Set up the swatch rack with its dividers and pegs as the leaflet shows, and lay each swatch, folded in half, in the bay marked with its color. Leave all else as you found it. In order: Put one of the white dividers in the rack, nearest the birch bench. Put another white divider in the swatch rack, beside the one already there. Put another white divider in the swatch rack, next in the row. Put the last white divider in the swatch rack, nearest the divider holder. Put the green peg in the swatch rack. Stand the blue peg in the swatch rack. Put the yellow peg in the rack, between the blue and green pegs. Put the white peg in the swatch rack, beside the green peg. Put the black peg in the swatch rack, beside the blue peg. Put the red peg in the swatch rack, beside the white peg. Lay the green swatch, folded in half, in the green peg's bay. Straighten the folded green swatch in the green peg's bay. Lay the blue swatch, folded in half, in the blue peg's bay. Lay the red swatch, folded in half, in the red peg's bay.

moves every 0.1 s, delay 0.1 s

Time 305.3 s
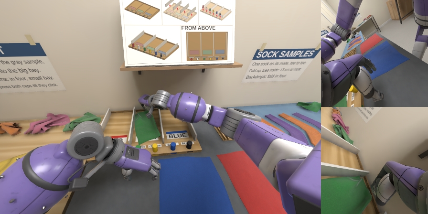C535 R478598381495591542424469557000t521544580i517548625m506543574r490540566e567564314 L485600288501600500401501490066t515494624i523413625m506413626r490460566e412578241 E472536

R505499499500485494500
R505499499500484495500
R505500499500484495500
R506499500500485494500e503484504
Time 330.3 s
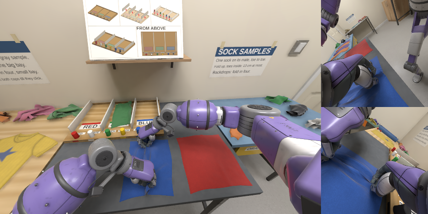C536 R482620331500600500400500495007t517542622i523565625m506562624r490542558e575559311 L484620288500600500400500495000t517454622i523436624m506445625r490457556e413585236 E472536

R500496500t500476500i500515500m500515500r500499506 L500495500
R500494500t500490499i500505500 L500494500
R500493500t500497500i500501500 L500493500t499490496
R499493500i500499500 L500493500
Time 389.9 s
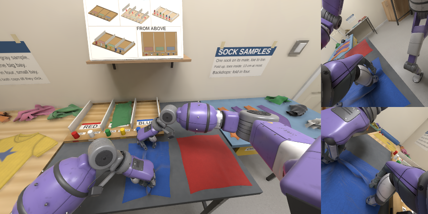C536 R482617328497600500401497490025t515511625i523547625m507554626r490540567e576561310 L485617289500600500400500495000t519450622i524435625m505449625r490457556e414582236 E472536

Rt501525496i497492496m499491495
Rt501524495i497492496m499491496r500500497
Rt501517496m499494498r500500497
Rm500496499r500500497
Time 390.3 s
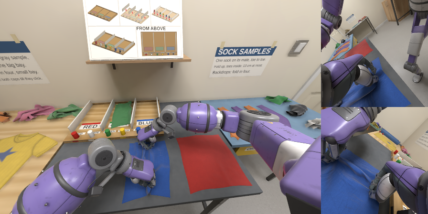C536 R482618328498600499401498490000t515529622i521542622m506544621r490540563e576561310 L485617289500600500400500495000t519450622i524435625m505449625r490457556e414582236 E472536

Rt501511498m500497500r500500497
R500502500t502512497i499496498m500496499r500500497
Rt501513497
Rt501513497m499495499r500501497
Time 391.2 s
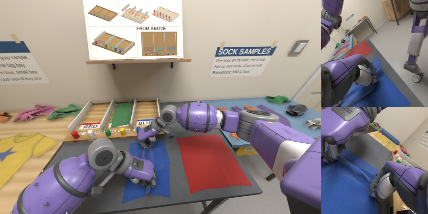C536 R482618329498600499401498490000t516531623i522543623m506542623r490542557e576561310 L485617289500600500400500495000t519450622i524435625m505449625r490457556e414582236 E472536

R502499499
R504497500
R506496501
R508498502
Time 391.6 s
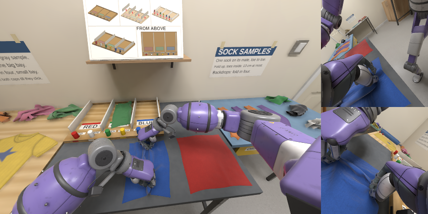C536 R483617328498600499401498490000t516532623i522544623m506542623r490544556e577560310 L485617289500600500400500495000t519450622i524435625m505449625r490457556e414582236 E472536

R509499502
R509500502
R509500502
R509500502
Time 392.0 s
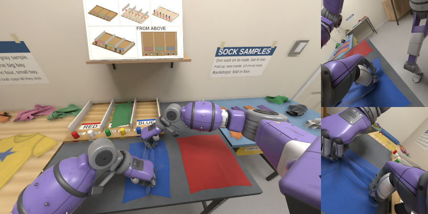C536 R487616329498600499401498490000t516532623i522544623m506542623r490544556e580559309 L485617289500600500400500495000t519450622i524435625m505449625r490457556e414582236 E472536

R509500502
R507500502
R505500502
hold
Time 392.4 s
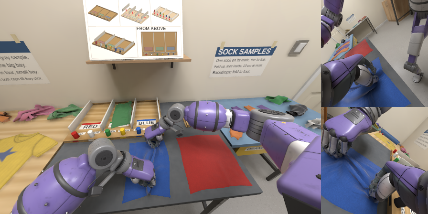C536 R490616330498600499401498490000t516532623i522544623m506542623r490544556e583558308 L485617289500600500400500495000t519450622i524435625m505449625r490457556e414582236 E472536

hold
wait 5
Rt501512497i499497499m499499498r500499501
Rt500505499i501507502m500509501r500498504
Rt499496501i502516503m501521503r500498507
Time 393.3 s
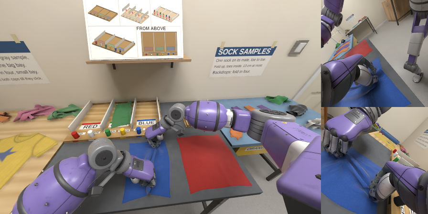C536 R491616330498600499401498490000t516533623i523545624m506543623r490543556e583558308 L485617289500600500400500495000t519450622i524435625m505449625r490457556e414582236 E472536

Rt499491501i501522501m500522502r500500507
Rt499491502i501518501m500518501r500499506
Ri500511499r500499504
Rm500503500
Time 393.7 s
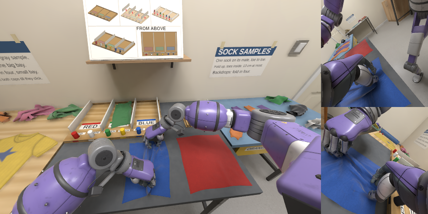C536 R491616330498600499401498490025t515526624i524566626m506567625r490541565e583558308 L485617289500600500400500495000t519450622i524435625m505449625r490457556e414582236 E472536

hold
hold
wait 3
R500495500
R501490500
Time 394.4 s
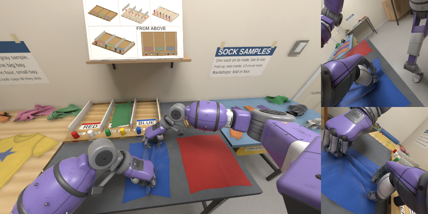C536 R491616330498600499401498490028t515525625i524568625m506568625r490541566e583558308 L485617289500600500400500495000t519450622i524435625m505449625r490457556e414582236 E472536

R504487501501501498500
R508487501501501496500
R512492502501501494500
R515497504501501493500
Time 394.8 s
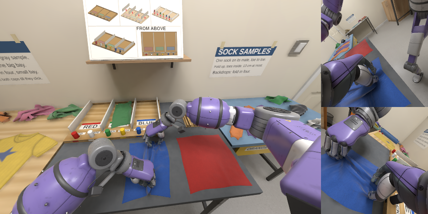C536 R493611330501600500400501491028t515525625i524568625m506568625r490541566e584555308 L485617289500600500400500495000t519450622i524435625m505449625r490457556e414582236 E472536

R516499505501502492500
R516499504501502492500
R516499503501502492500
R516500503501502492500
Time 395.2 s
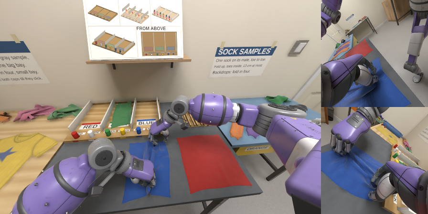C536 R500610332512599502401512493028t515525625i524568625m506568625r490541566e586553308 L485617289500600500400500495000t519450622i524435625m505449625r490457556e414582236 E472536

R514506503501501494500
R512511503500501495500
R508513502
R503511501
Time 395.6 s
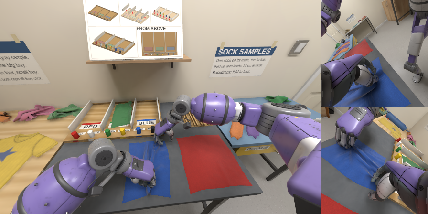C536 R507613334522598502402522496028t515525625i524568625m506568625r490541566e587552307 L485617289500600500400500495000t519450622i524435625m505449625r490457556e414582236 E472536

R501506500
hold
hold
hold
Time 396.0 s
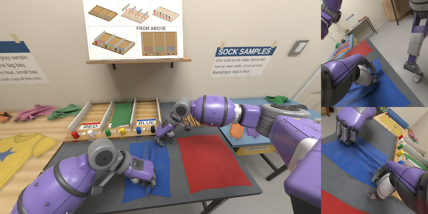C536 R508615334522597502403522496028t515525625i524568625m506568625r490541566e587553307 L485617289500600500400500495000t519450622i524435625m505449625r490457556e414582236 E472536

hold
R500501500
R500502500
hold
R501501500
R504501500
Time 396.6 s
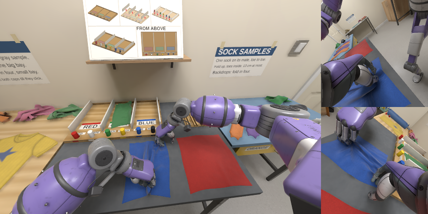C536 R508616334522597502403522496028t515525625i524568625m506568625r490541566e587553307 L485617289500600500400500495000t519450622i524435625m505449625r490457556e414582236 E472536

R507501501
R507501501
R507502501
R508502501
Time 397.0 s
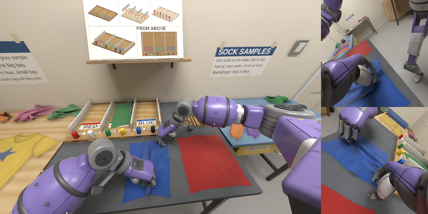C536 R510616334522598502403522496028t515525625i524569625m506568625r490541566e589552306 L485617289500600500400500495000t519450622i524435625m505449625r490457556e414582236 E472536

R509502501
R509502501i499497500
R508502501
R509502501
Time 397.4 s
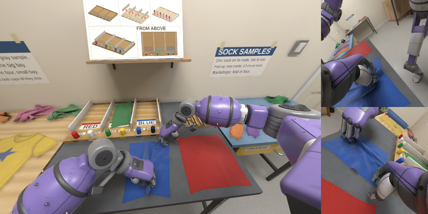C536 R513616334521598502402522496029t515525625i524570626m506568625r490541566e591552305 L485617289500600500400500495000t519450622i524435625m505449625r490457556e414582236 E472536

R509502501i500496500
R509502501
R509502501
R509502500i500496499
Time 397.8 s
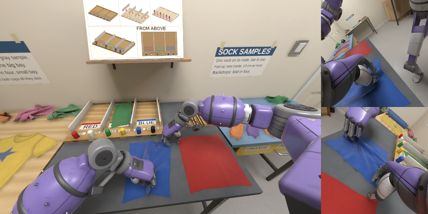C536 R516616335521598502402522496028t515525625i524570626m506568625r490541566e593550304 L485617289500600500400500495000t519450622i524435625m505449625r490457556e414582236 E472536

R508502500
R508502501i499496499
R509501501
R508501501
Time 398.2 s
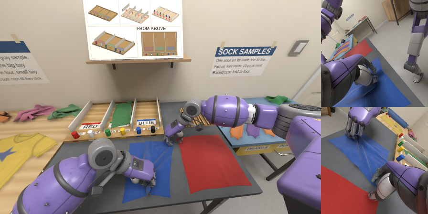C536 R519616335522598502403522496027t515525625i524567625m506568625r490541566e595549302 L485617289500600500400500495000t519450622i524435625m505449625r490457556e414582236 E472536

R505501501
R503501500
Ri500501500
Ri501502500
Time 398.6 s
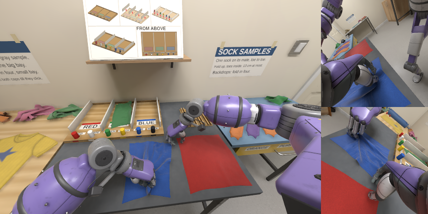C536 R522617335522598502403522496026t515525625i523565625m506568625r490541566e596549301 L485617289500600500400500495000t519450622i524435625m505449625r490457556e414582236 E472536

Ri501503500
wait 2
R500494500i500502501
R498488500
R491487499500500502500
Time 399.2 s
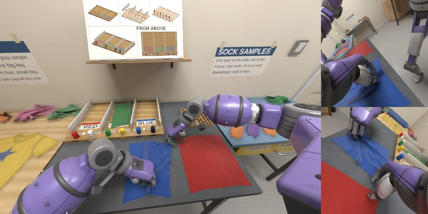C536 R522615335522597502403522496028t515525625i524569625m506568625r490541566e596548301 L485617289500600500400500495000t519450622i524435625m505449625r490457556e414582236 E472536

R482489497500500504500i500499500
R477494496500500504500
R474497495500500505500
R472499495499499506500
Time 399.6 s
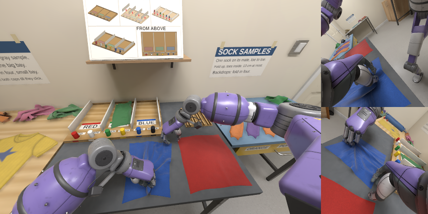C536 R513611334517599502402517496028t515525625i524568626m506568625r490541566e594549303 L485617289500600500400500495000t519450622i524435625m505449625r490457556e414582236 E472536

R472500495499499506500
R472501495499500506500
R473500495500500506500
R473500495500500506500
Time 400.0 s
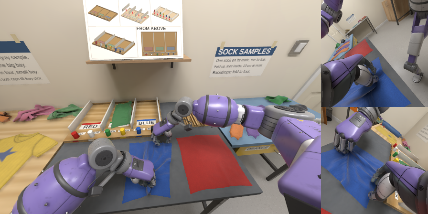C536 R501611331508600501400508495028t515525625i524568626m506568625r490541566e589553306 L485617289500600500400500495000t519450622i524435625m505449625r490457556e414582236 E472536

R474500494500500506500
R479500496500500505500
R485500497500500503500
R492500498e495499503
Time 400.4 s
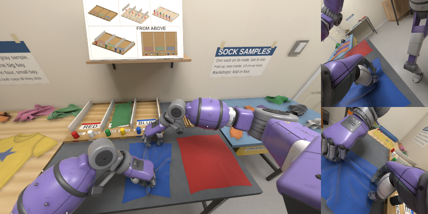C536 R491611329501600501400501495028t515525625i524568626m506568625r490541566e584557308 L485617289500600500400500495000t519450622i524435625m505449625r490457556e414582236 E472536

hold
hold
R500500500
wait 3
R499501500499501501500t500498500i500502500m500502500
